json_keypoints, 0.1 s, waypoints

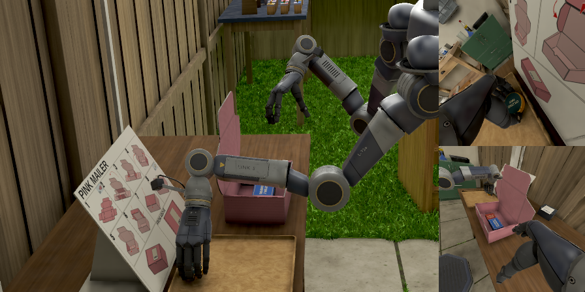R 397 -265 953, -20 38 -90, 78 62 9, 96, tips 15 -12 123, 21 106 124, 4 107 125, -13 107 122, -28 104 102. L 608 352 801, 0 0 -100, -5 -100 0, 47, tips 15 -16 124, 21 -78 125, 4 -79 125, -12 -73 122, -27 -75 109. Base. Camera 303 1637 1595, 16 -92 -36, -99 -14 -7
{"right": {"points": [421.2, -310.7, 1060.9, 351.8, -300.7, 947.5, 442.5, -229.1, 957.7], "thumb": [14.8, -12.0, 122.8], "index": [20.8, 105.5, 124.2], "middle": [3.6, 106.7, 125.4], "ring": [-12.9, 106.7, 121.6], "little": [-28.2, 104.3, 102.3]}, "left": {"points": [608.0, 352.0, 921.2, 606.4, 318.8, 801.1, 610.0, 385.8, 801.3], "thumb": [15.3, -16.5, 124.2], "index": [21.1, -78.4, 125.2], "middle": [3.8, -78.7, 125.3], "ring": [-12.3, -73.3, 121.9], "little": [-27.4, -75.1, 109.1]}, "base": [0.0, 0.0, 0.000]}

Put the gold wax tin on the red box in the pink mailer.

{"right": {"points": [420.2, -309.8, 1061.5, 351.9, -300.6, 947.5, 442.5, -228.9, 957.9], "thumb": [15.6, -11.7, 122.9], "index": [20.7, 105.8, 124.6], "middle": [3.6, 106.9, 125.2], "little": [-28.1, 104.5, 102.1]}, "left": {"points": [607.2, 351.0, 921.3, 606.2, 325.2, 801.2, 609.3, 377.7, 801.4], "thumb": [15.3, -26.0, 123.1], "index": [21.2, -71.1, 124.2], "middle": [4.0, -72.5, 124.3], "ring": [-12.3, -72.2, 122.0], "little": [-27.5, -73.9, 109.1]}, "base": [-0.1, -0.2, 0.000]}
